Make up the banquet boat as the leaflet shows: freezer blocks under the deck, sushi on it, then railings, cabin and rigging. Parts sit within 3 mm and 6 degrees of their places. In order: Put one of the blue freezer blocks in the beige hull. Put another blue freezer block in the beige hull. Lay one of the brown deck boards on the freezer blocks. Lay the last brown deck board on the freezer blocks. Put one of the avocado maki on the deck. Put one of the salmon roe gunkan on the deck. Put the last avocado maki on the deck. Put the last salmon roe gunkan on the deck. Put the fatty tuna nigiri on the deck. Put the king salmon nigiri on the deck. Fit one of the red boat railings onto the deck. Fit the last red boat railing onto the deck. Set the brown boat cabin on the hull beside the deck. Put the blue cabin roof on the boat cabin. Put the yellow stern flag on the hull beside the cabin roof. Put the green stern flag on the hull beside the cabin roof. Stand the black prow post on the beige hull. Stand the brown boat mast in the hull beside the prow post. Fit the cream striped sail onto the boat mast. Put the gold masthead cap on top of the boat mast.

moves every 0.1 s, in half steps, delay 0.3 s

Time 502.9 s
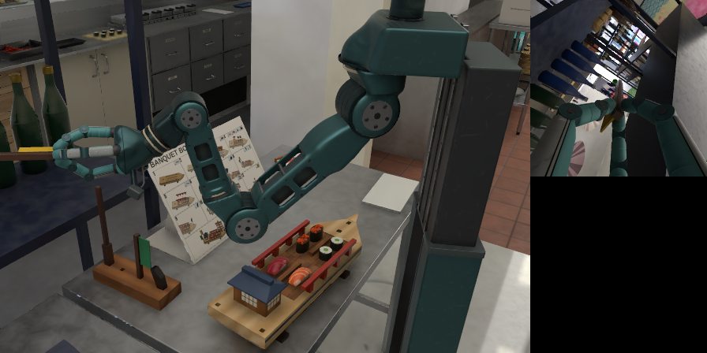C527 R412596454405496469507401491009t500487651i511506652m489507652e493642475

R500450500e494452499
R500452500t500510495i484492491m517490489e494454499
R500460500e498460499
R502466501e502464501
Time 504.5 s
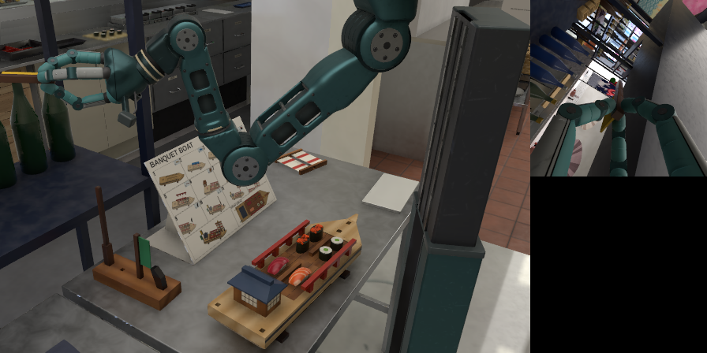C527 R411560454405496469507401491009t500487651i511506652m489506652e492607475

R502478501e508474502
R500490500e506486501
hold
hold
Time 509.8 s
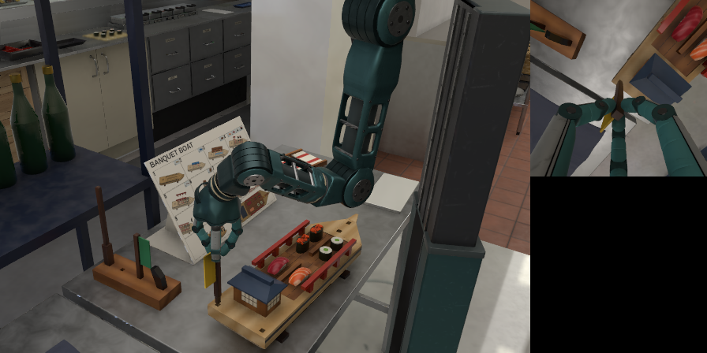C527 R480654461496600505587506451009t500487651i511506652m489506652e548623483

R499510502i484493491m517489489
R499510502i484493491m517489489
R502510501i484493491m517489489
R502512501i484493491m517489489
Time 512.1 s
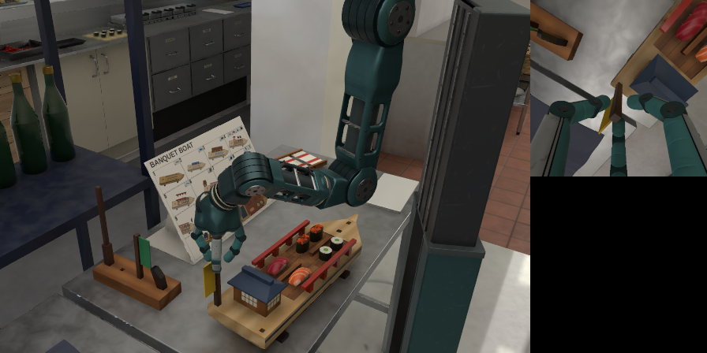C527 R480659461496600505587506451028t500478652i519511652m481511652e550623484

R500476500
R499460502499502502500
R496452505497506501500
R487460509491520500500
R478474514484536501500
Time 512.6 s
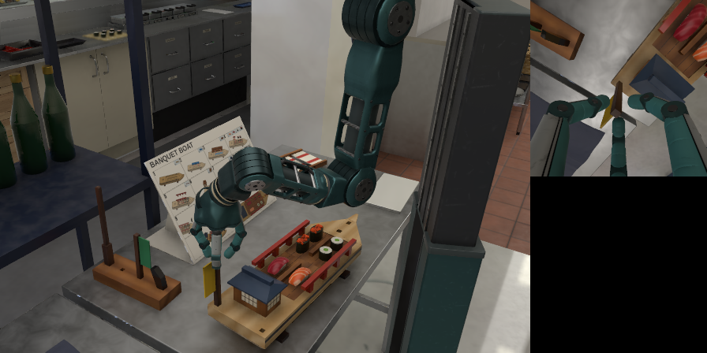C527 R480655461496600505587506451029t500477652i520512652m480512652e549623484

R473492518480550504500
R471504519478556505500
R468512520475558506500
R468516520474560508500
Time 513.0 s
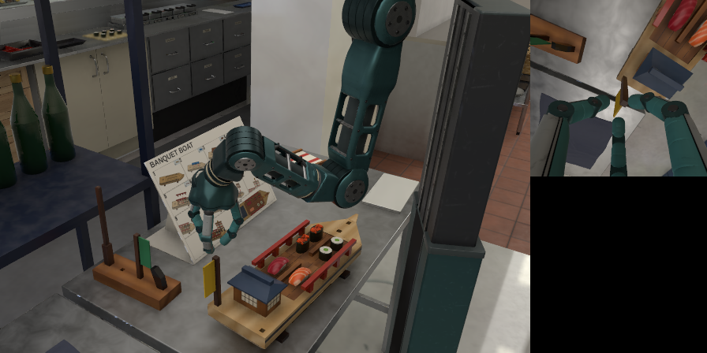C527 R477648463495600497576502435030t500477652i520512652m480512652e544623482

R468518520474564508500
R466518519473564509500
R466520519473566509500
R466520519473566509500
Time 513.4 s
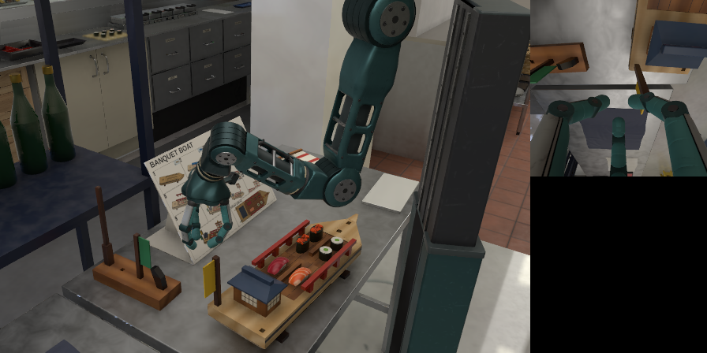C527 R469651467485597482540489409030t500477652i520512652m480512652e541622482

R466520519472568509500
R466520519471568510500
R466518519471568510500
R466516519472570509500
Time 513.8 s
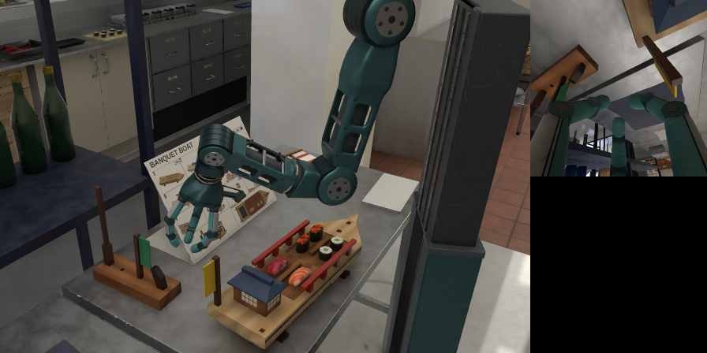C527 R462655471468591474493470405030t500477652i520512652m480512652e539622484

R465514518471570506500
R467514518469570505500
R467512518470570503500
R467508518471570501500
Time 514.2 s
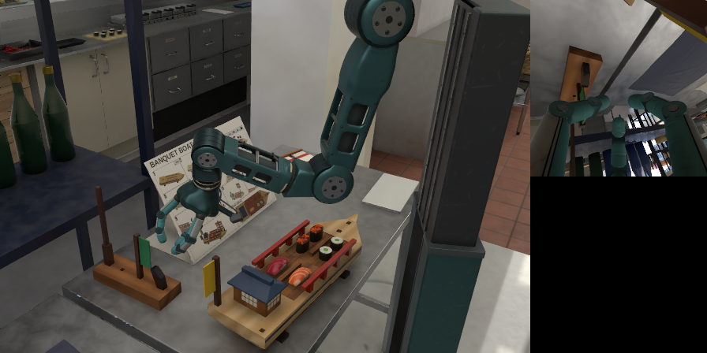C527 R453659476448582477451449429030t500477652i520512652m480512652e538622485

R469506518470570497500
R469504518469570494500
R469500518470570492500
R469498518471570491500
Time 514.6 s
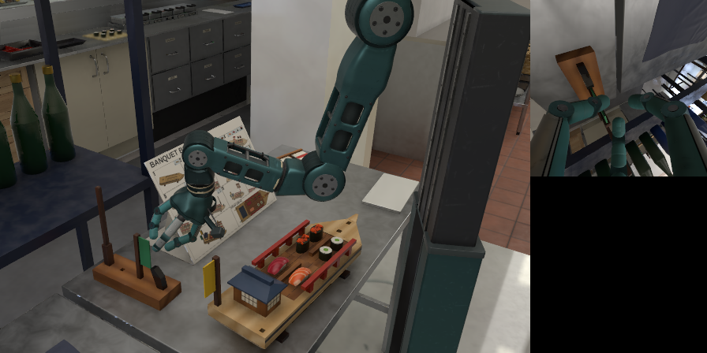C527 R446661480437577489426437476030t500477652i520512652m480512652e534621486

R471496519471568486500
R471492519470568483500
R470488521472568480500
R472484522474566476500
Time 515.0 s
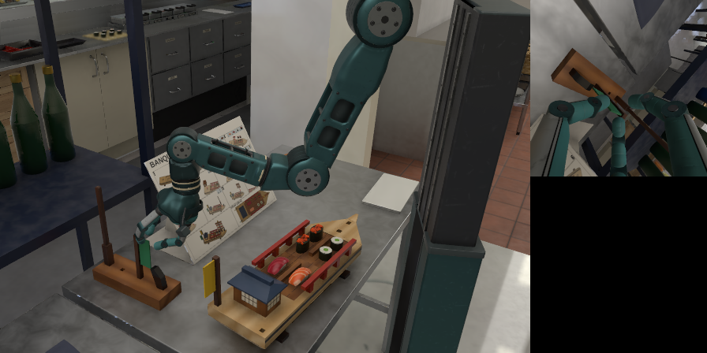C527 R439661484441581505424443530030t500477652i520512652m480512652e526619487

R473480525474564472500
R474478525475562468500
R479482525479554470500
R483490521484542477500
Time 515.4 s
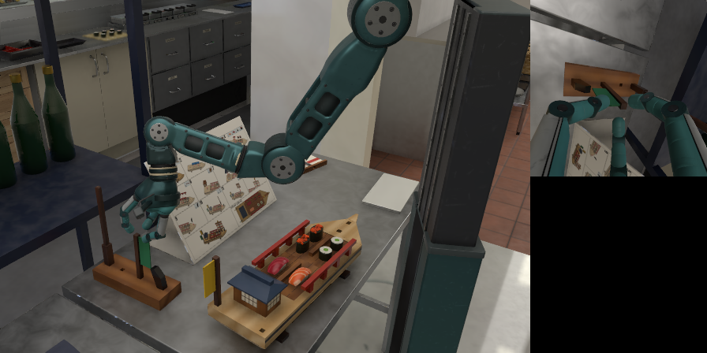C527 R434659489460591512444465575030t500477652i520512652m480512652e513613490

R489506513491524487500
R496516505495510496500
R502514501
hold
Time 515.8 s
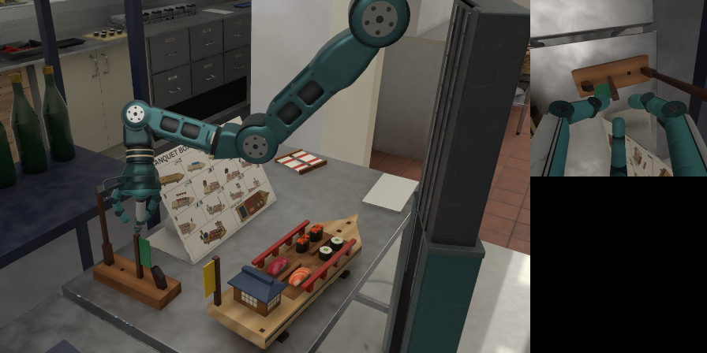C527 R430656493483598509470486594030t500477652i520512652m480512652e500604495

hold
hold
R499508502500498500500
R499516502
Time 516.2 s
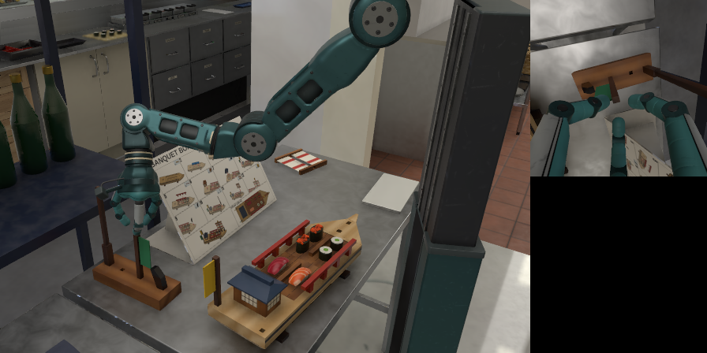C527 R430658494484598509472487595030t500477652i520512652m480512652e499603496

R500522500501498498500
R500526500
R500526500500498500500
R499524502
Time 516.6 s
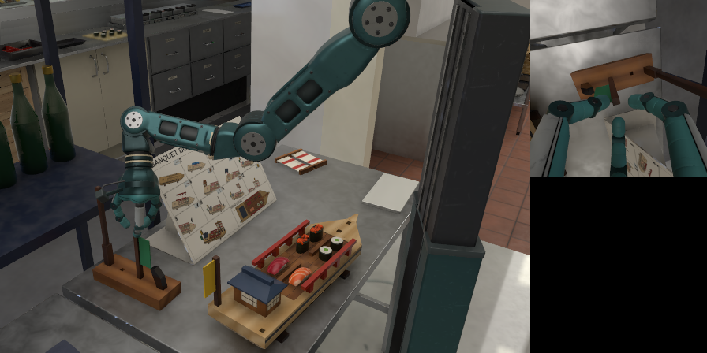C527 R430661494484598509472487595030t500477652i520512652m480512652e499603496

R499520502
R498516499
R498510499
hold
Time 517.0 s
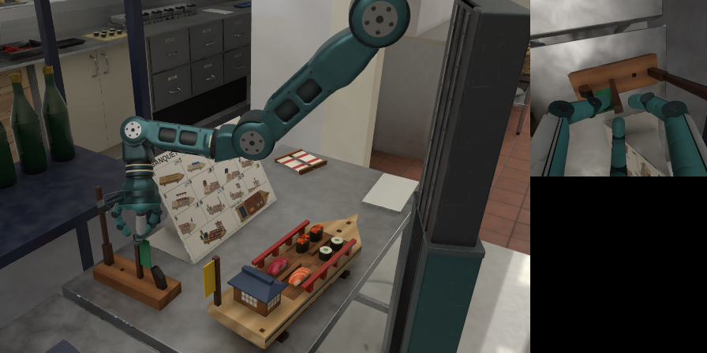C527 R430666494485598509470487595030t500477652i520512652m480512652e498602496

R500502500
hold
hold
hold
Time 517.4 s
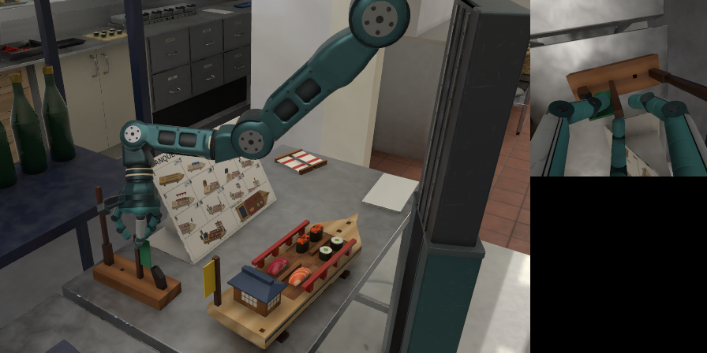C527 R429668494485598509470487595030t500477652i520512652m480512652e498602496

Rt500504500i497498500m504498500
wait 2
Rt500504500i497498500m504498500
Ri497498500m504498500
Rt500504500i497498500
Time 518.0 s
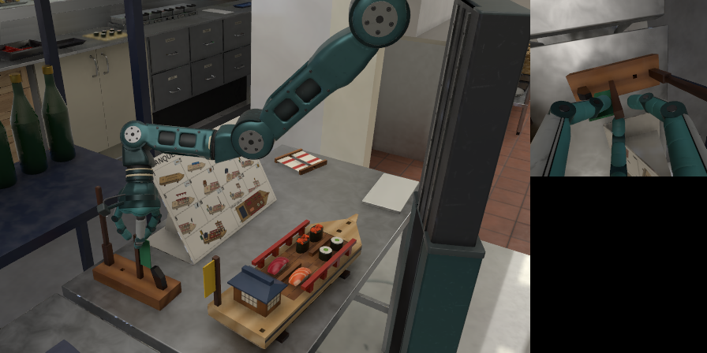C527 R429668494485598509470487595025t500480652i519511652m482510652e498602496

Rt500504500i496498500m504498500
Rt500504500m504498500
Rt500504500i496498500m504498500
Rt500499500i501500500m502499500
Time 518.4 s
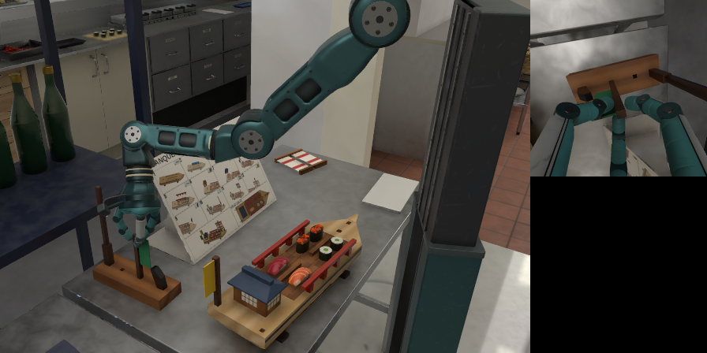C527 R429668494485598509470487595017t500484652i515509652m486508652e498602496

Rt500503499i496497498m504498498
Rt500504498i495497497m505497497
R500500500i494496497
R500498500
R500496500
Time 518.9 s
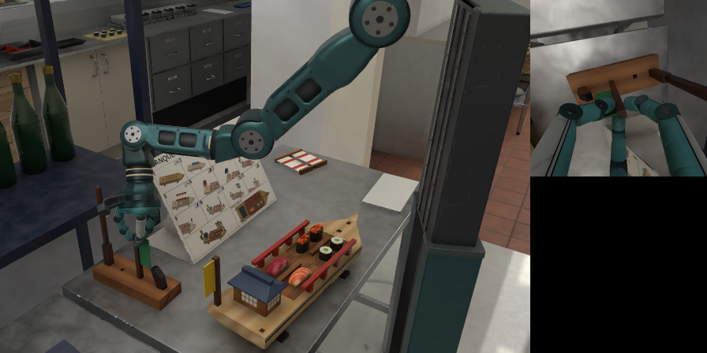C527 R429668494485598509470487595012t500486653i514508653m489507653e498602496

R500492500i495497498
R500486500
R500482500
R500480500
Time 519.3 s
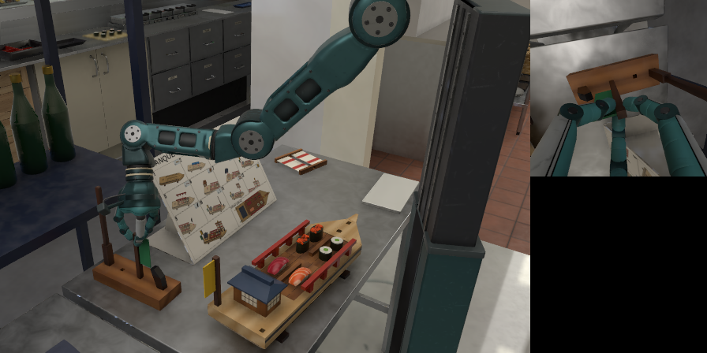C527 R429668494485598509470487595011t500487652i513508652m489506652e498602496

R500478500
R500482500
R500486500
R500490500
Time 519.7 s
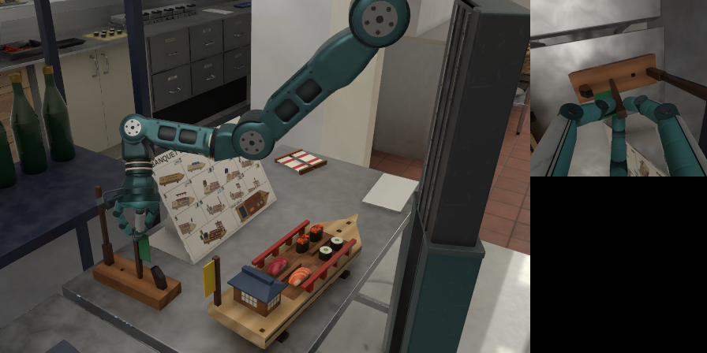C527 R429664494485598509470487595011t500487652i513508652m489506652e498602496

hold
hold
hold
R501494498502498501500t500507496i492494495m508495495
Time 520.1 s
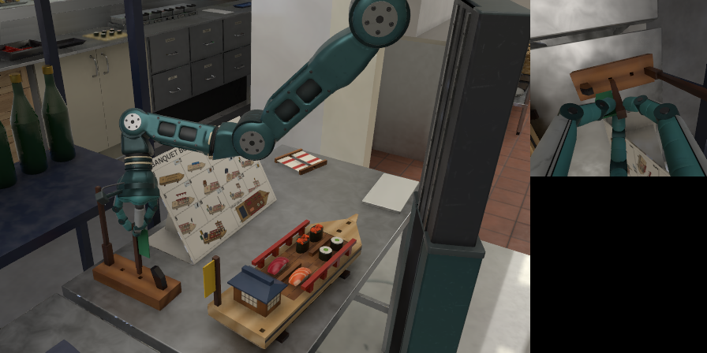C527 R429661494484598509470487595011t500487652i513508652m489506652e498602496

R503488495503494504500t500512494i486491492m513492492
R508490484505478513500t500513493i484490490m515491490
R515496469507462521500i485490491m515491491
R523498458512448530500i485490491m514491491
R527498453514440536500i485490491
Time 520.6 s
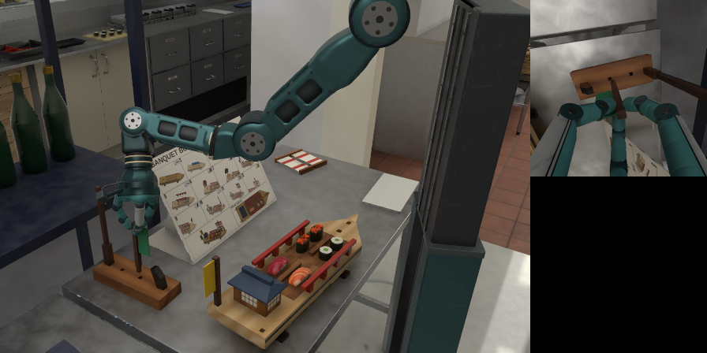C527 R430660493483598509469486594010t500487652i513507652m490506652e499603495

R531498449516436536500i485490491
R536496448517436535500i485490491
R540492448518436533500i485490491
R544490450518434531500i486490491
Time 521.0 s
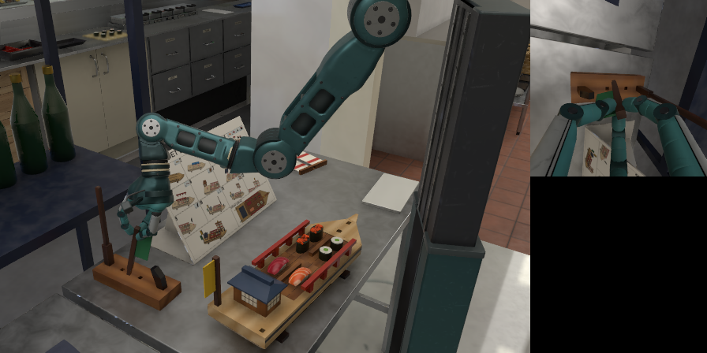C527 R433659485459591506442469575009t500487652i512507652m490506651e511612490

R547486449519432529500i486490491
R550482446520432527500i486490491m513491492
R552480447521432526500i486490491m513491492
R556480449522430524500i486490491m513491492
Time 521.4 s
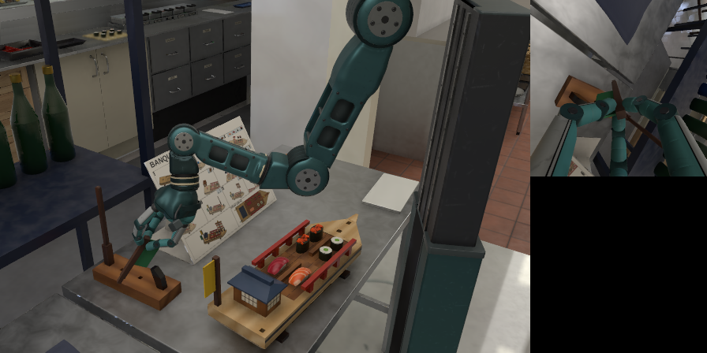C527 R441657474438578492425444536009t500487652i512507652m490506651e528619487

R556480452523430522500i486489491
R557480454523432522500i486489491
R558480457524432520500t500513493i486489491
R560482458524430518500i486489491m513491492
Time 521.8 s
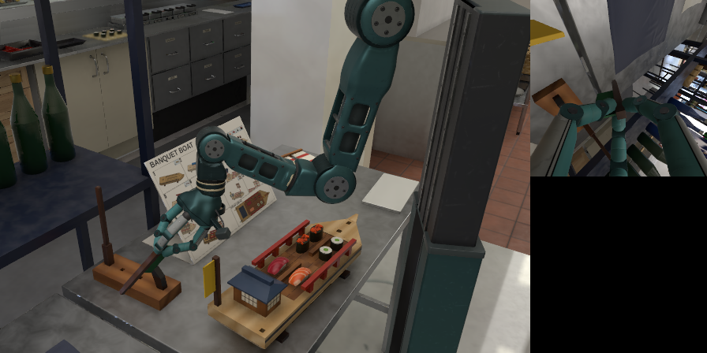C527 R453652461434568469432428487009t500487652i512507652m490506651e541622485

R562484463524430516500i486489491m513491492
R562486468524430514500i486489491m513491492
R560488471527430513500i486489491m513491492
R557488474527430513500i486489491m513491492
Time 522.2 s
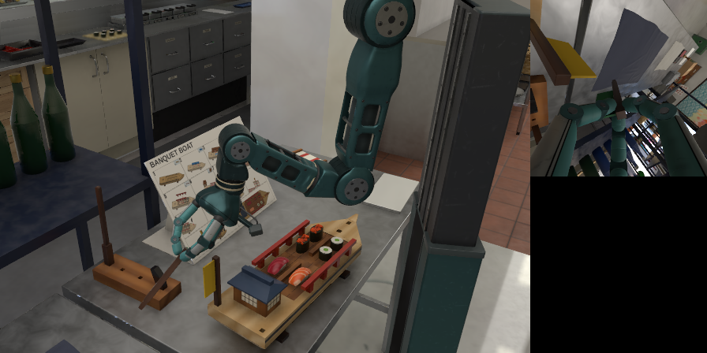C527 R466648451445566449462426445009t500487652i512507652m490506651e549623486

R554490479527432513500i486489491m513491492
R551492482528432511500i486489491m513491492
R546492487528432511500i486489491m513491492
R541494489526434510500i486489491m513491492
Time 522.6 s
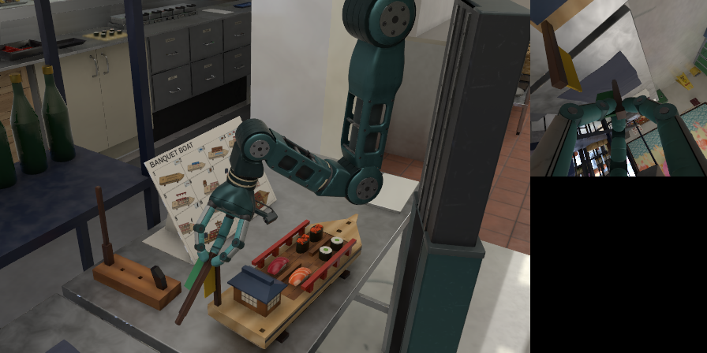C527 R480645445468573440505438422009t500487652i512507652m490506652e553623487

R537496491526436510500i486489491m513491492
R532498493528436511500i486489491m513491492
R527500495528436511500i486489491m513491492
R524500496529436509500i486489491m513491492
